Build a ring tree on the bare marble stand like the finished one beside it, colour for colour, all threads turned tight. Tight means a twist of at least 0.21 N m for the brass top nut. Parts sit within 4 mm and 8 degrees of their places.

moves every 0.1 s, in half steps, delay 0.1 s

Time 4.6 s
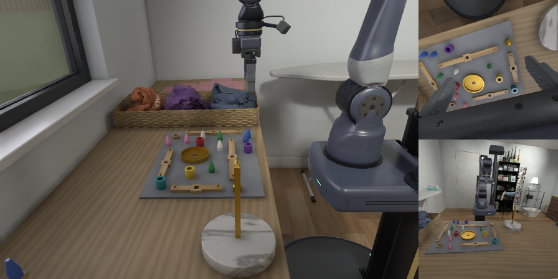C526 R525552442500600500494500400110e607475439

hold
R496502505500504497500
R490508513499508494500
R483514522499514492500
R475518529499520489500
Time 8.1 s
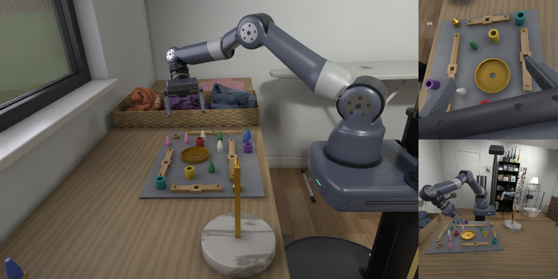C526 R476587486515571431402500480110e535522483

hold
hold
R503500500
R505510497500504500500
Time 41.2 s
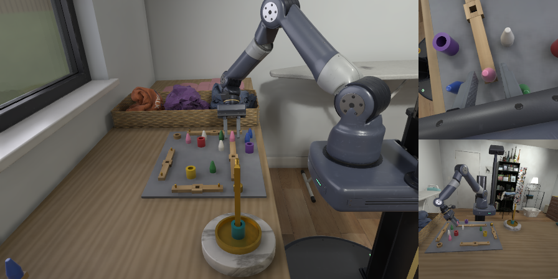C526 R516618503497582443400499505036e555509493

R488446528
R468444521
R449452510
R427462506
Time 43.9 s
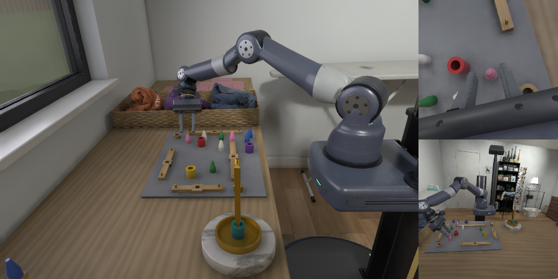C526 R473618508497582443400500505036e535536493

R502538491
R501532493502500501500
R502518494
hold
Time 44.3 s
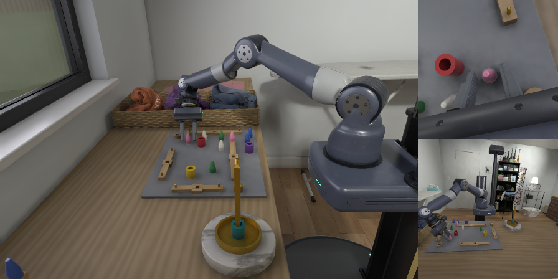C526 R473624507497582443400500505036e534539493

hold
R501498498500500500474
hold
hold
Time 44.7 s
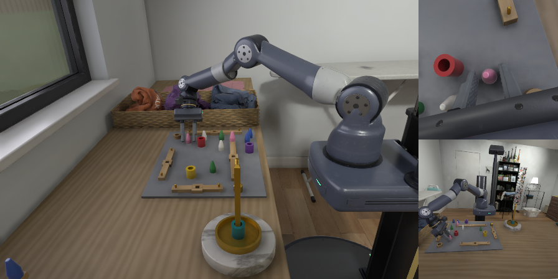C526 R473624507497582443400500505022e534539493

hold
hold
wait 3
R503478500
R504458498
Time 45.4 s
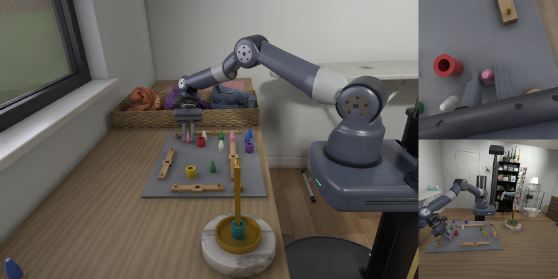C526 R473623507497582443400500505020e534537493

R514446486
R528444471
R547448450
R561460433500498500500
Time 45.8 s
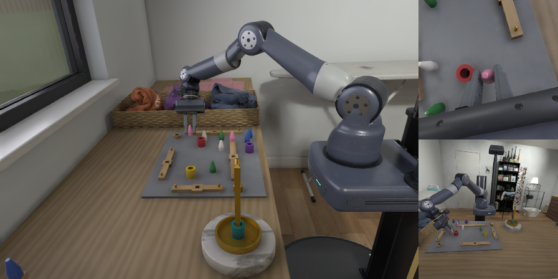C526 R478611501496582443400499506020e539523488

R570472425
R572482422
R575488421
R575492421
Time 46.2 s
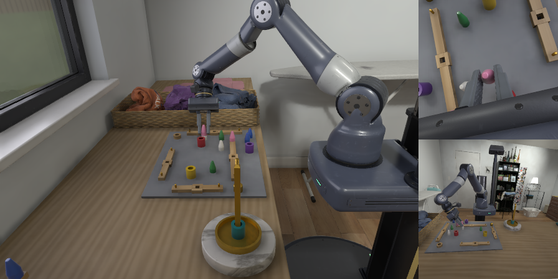C526 R493607484496582443400499505020e547505479

R574496419
R572504422
R567514428
R560524438
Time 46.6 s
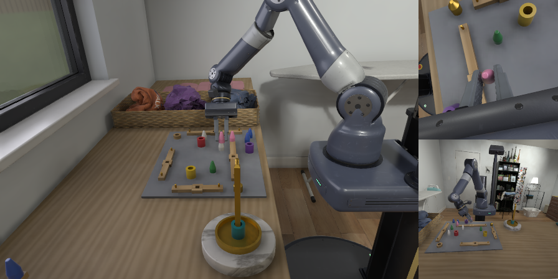C526 R509609467496582443400499505020e555495471

R542530457
R525530474
R511520489
hold
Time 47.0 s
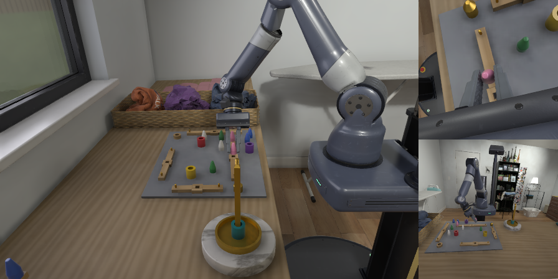C526 R515615461497582443400499505020e554495470

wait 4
R500500500
hold
R500500500
hold
hold
R501500483
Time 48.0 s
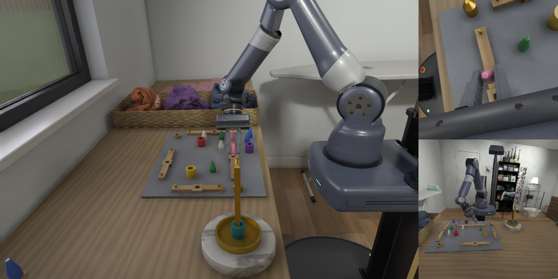C526 R514615461497582443400499505020e554495470

R499500463
R498500448
R499502443
R499502443
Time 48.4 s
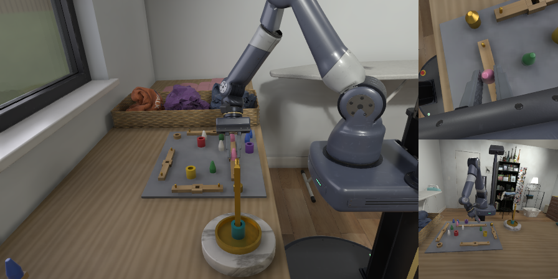C526 R514616449497582443400499505020e552494465

R498502448
R499504453
R500508462
R501512473502500501500
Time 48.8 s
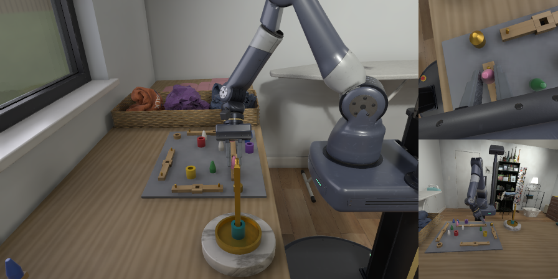C526 R513617440497582443400499505020e551493459

R501516486
R501520496
R500520500
R502512501
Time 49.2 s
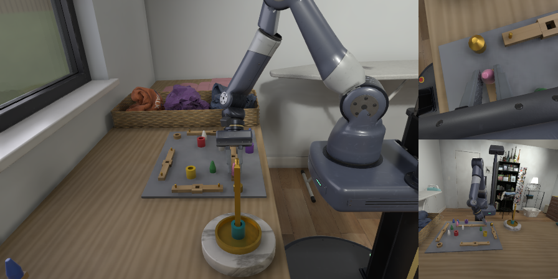C526 R513621438496583444400499505020e548496459

hold
hold
hold
R500498500500500500516
hold
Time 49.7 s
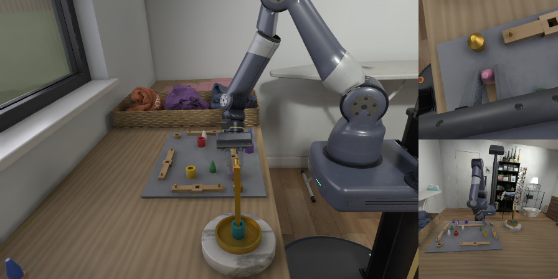C526 R513621438496583444400499505020e547496459

hold
hold
hold
hold
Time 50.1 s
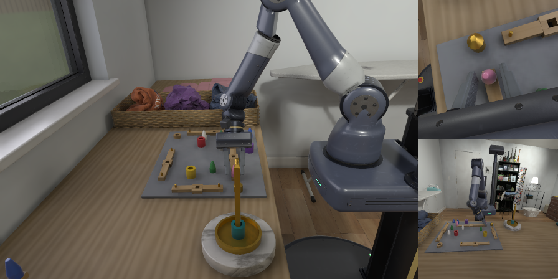C526 R513621438496583444400499505036e547496459

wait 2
R503486510
R503470522
R504460534498500499500
R503458541497500500500
R503472548494500501500
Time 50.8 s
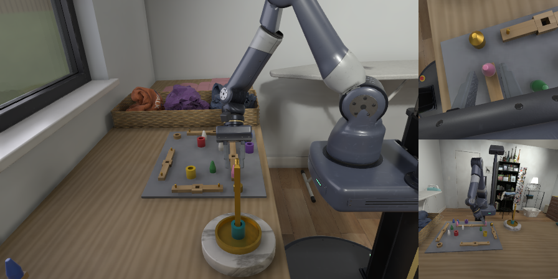C526 R514615444497582443400499505036e553492461

R502488552492500501510
R503500564488500499500
R503502577486498499500
R504502579484498500500
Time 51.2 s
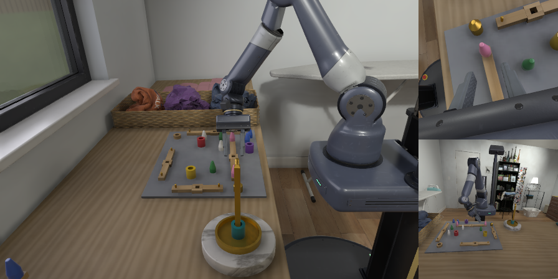C526 R514612457497578437400500505046e553496471

R504504572486500502500
R503508554490500500500
R502512532493500499500
R502522514
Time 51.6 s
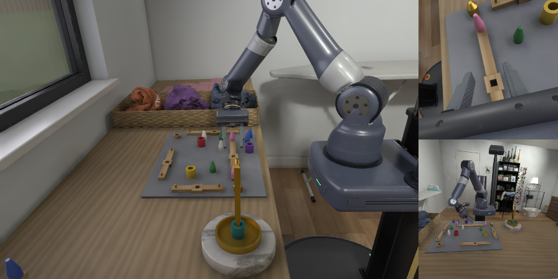C526 R515614471497572430400500504046e552503482

R500530503
R502522497500500500500
hold
R501500498
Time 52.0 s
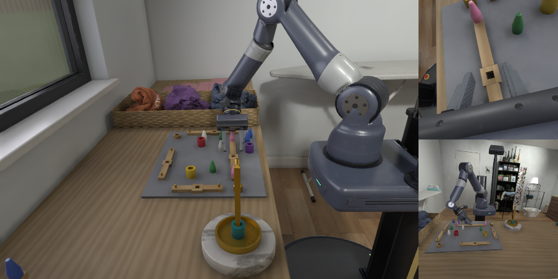C526 R515619472497571429400500504046e550506484

hold
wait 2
R502510497
R502522494
R501526493
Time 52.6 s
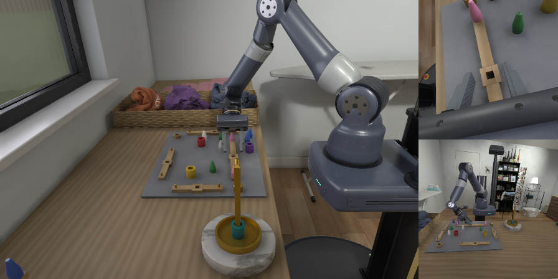C526 R515620471497571430400500504046e549507484

R499522494
R501512496
hold
hold
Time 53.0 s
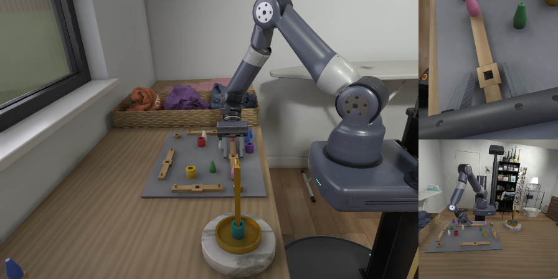C526 R515624470497571429400500504046e548509485

R502498501500500500474
hold
hold
R501500498
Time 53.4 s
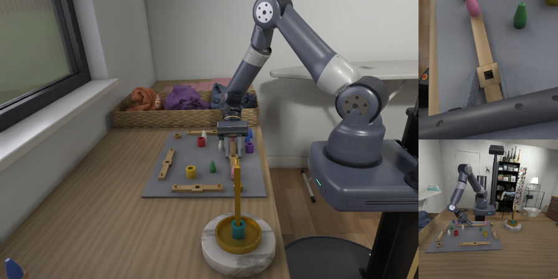C526 R515624470497571429400500504031e548509485

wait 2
R501480498
R501460498
R500438497
R499422494
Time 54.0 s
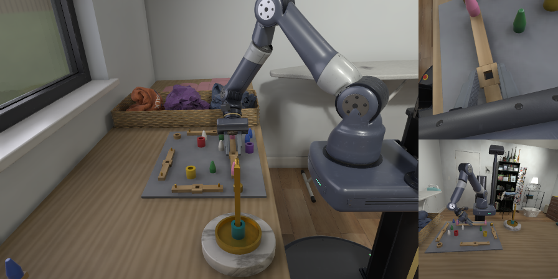C526 R515619470497571430400500504031e551504482

R497412488
R493412479
R487410464
R484414449499502502500
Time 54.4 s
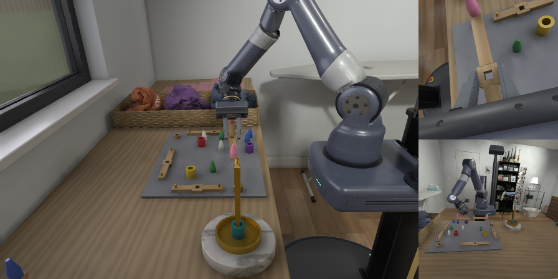C526 R513597465497571430400500504031e559493472

R478420434
R471428424500502500500
R466438417
R464442413499502502500
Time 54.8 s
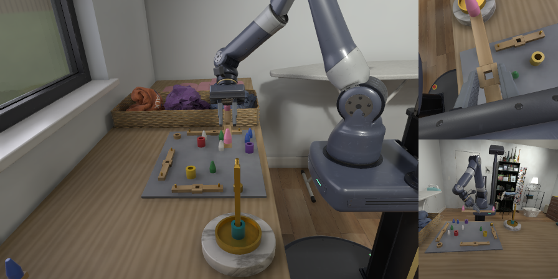C526 R508583452496571430400500506031e565485459

R465446409497504500500
R471452408
R482454404499502502500
R491456401499502502500
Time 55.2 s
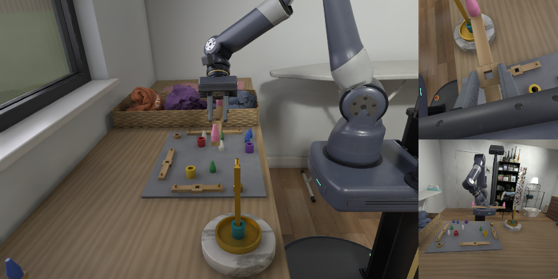C526 R501572431495571430400500507031e570481449

R505460400499504502500
R514464402
R524466399500502500500
R528468400500502500500
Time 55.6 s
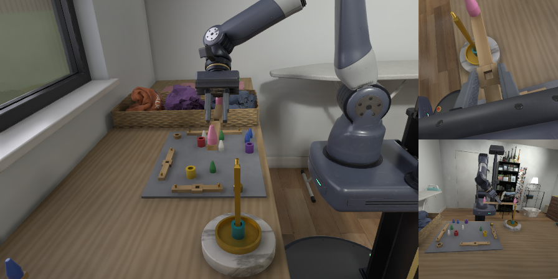C526 R503564409493571430400499509031e579478441

R534470402
R540474404497504500500
R546480406
R550488407500502500500
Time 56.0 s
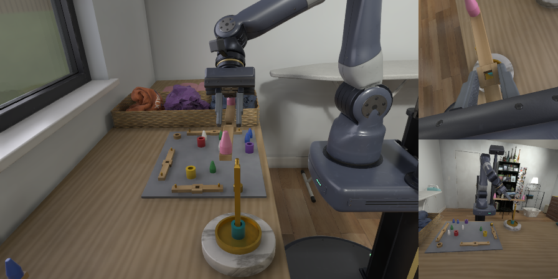C526 R512558384491571430401499512031e590475437

R551502416500502500500
R548516426
R537526450499502502500
R525530471500502500500
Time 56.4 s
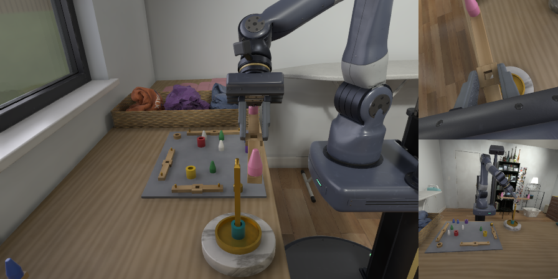C526 R522560368490571430401499513031e594475436

R510520490
hold
R500500503
hold
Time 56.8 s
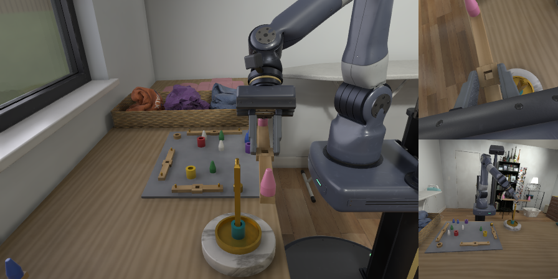C526 R523563367490571430401500514031e593475435

R498500503
R485500509
R469500516
R457502522
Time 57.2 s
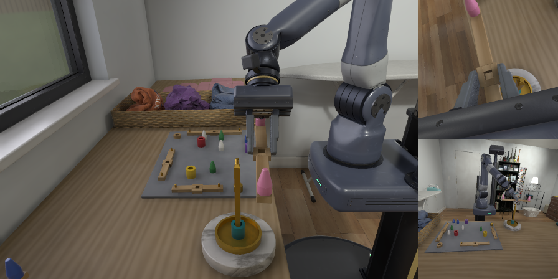C526 R520563368490571430401500514031e591475435

R456506524
R461508520
R472512516
R485520509
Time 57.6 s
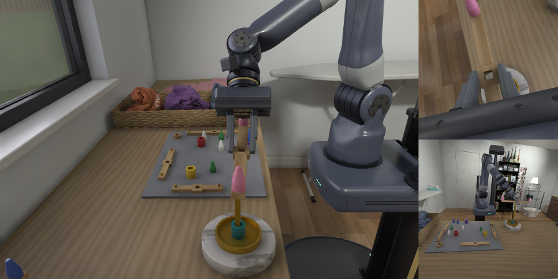C526 R511566373490571430401500514031e584477433

R498526503
R502528501
R502530501
R500536503
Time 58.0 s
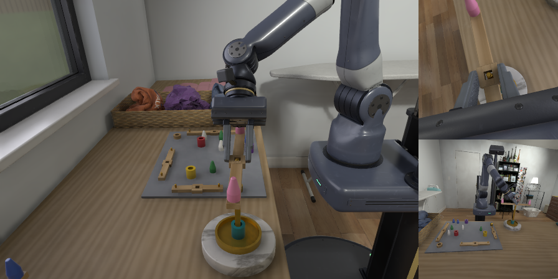C526 R511572372490571430401499514031e580478432

R502546501
R502562501
R502576501
R500584503
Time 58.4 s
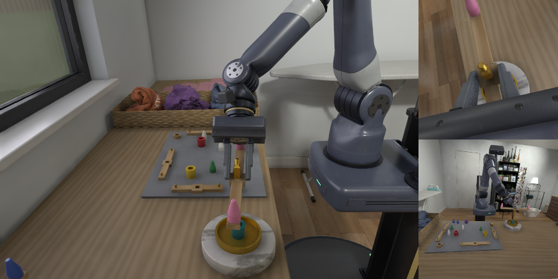C526 R511585372490570430401500514031e570481429

R500586503
R503582502
R503576502
R502558501
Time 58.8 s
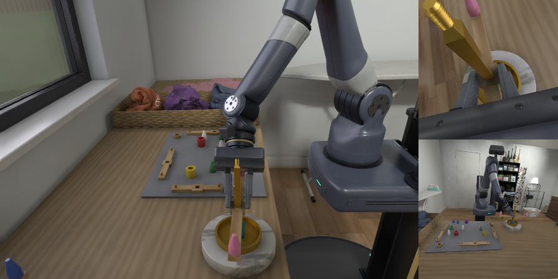C526 R510603372490570430401499514031e556489425

R502540501
R502518501
hold
hold
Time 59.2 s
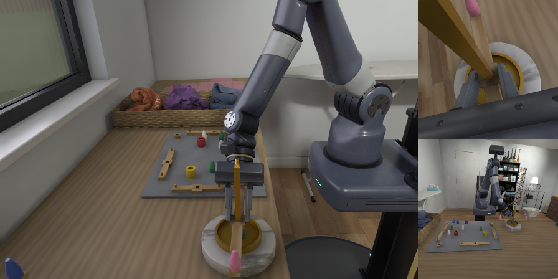C526 R510609372490570430401499514031e551492424

R503498502
hold
R502500501500498500515
hold
R502498501
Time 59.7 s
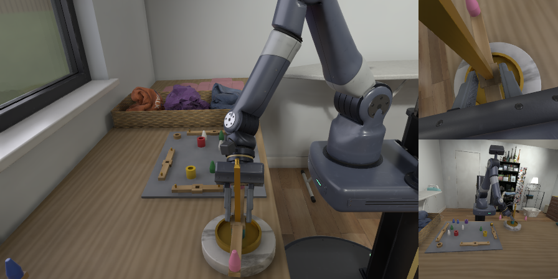C526 R510609372490570430401499513044e551492424

hold
hold
hold
R503486515
R504470531
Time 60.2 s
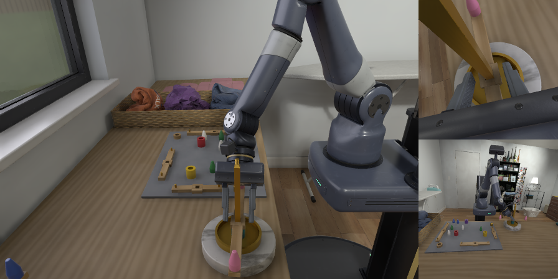C526 R511608373490570430401499513046e552491425

R500454546
R495444555501500498500
R486438563503500500500
R475440567504498501500
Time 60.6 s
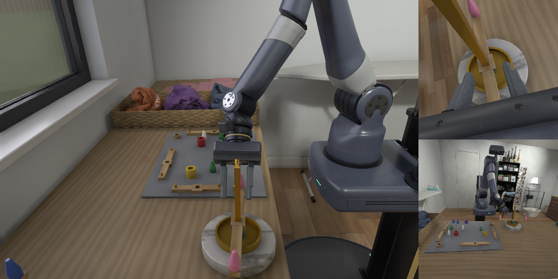C526 R508595387490571431401499513046e561485433

R464454578506496499500
R456468591507496498500
R454484594507498498500
R452496597508496499500
